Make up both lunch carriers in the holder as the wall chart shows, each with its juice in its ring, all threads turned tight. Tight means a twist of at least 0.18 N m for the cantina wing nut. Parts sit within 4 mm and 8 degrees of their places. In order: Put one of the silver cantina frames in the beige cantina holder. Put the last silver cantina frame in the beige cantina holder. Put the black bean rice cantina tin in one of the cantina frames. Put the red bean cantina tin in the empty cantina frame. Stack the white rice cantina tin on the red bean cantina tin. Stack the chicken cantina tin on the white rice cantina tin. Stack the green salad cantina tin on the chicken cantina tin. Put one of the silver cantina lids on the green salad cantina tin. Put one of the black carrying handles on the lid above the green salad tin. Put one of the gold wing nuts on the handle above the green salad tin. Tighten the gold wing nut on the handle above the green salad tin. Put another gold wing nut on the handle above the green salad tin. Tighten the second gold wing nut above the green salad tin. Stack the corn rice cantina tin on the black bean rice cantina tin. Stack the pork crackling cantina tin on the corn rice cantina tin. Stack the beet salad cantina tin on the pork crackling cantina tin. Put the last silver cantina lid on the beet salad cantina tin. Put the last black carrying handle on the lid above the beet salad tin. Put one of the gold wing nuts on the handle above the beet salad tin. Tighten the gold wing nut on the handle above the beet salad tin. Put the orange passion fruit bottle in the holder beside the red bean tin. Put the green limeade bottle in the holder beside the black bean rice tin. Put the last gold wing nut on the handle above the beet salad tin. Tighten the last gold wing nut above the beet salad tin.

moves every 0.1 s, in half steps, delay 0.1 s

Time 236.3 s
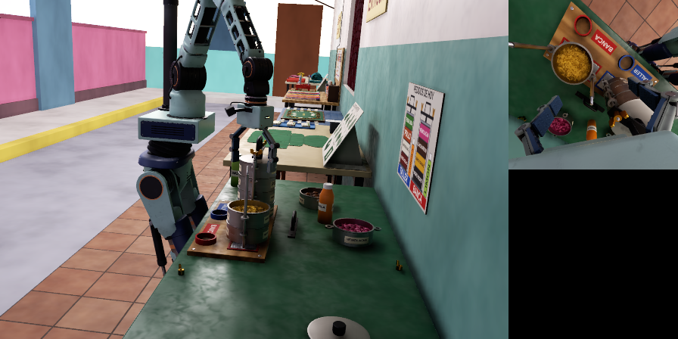C514 R504580591500600499429501570138e466448645

R525460594502494500500
R530462591502494500500
R534462590502494500500
R542468590502494500500
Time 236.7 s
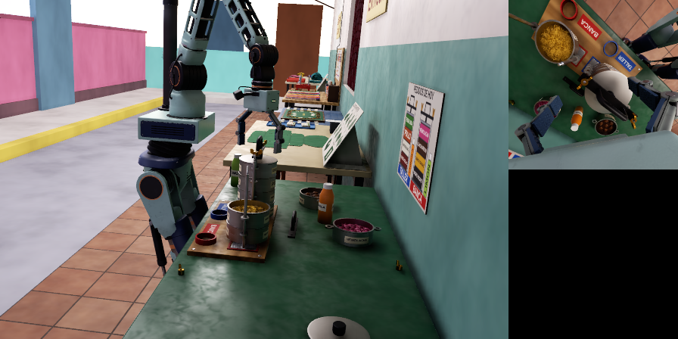C514 R510570614501600499425501566138e463442660

R549478588502494500500
R554500583502492500500
R557524579502492500500
R559544572502494500500
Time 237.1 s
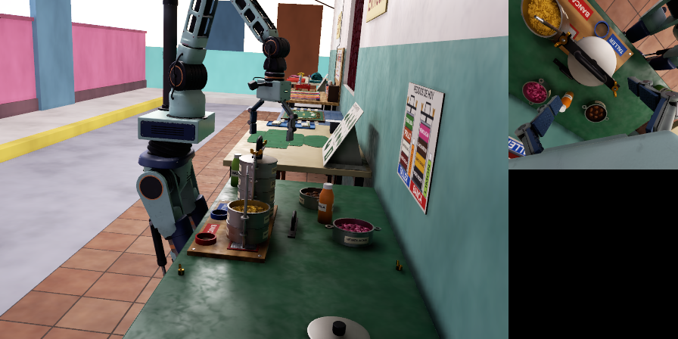C514 R520569630500600499422501563138e465441665

R559558563502494500500
R557566555e565530476
R558572549500496498500
R557576544500494498500
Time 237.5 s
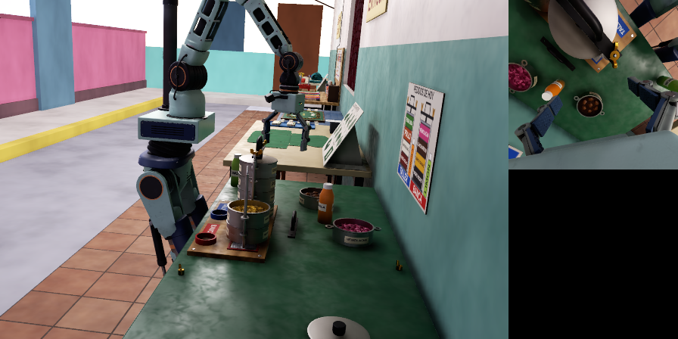C514 R533582644499600500420499560138e480448661

R558576541500494498500
R559576539500496498500
R561574537500496498500
R565572536500496498500
